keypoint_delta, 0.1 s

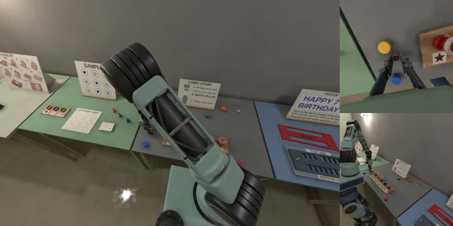R -122 743 369, 0 100 0, 98 0 -19, 25. Base. Camera 772, 0 81 58, 100 0 0

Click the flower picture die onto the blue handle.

R502475500525500495475500505 B500500500
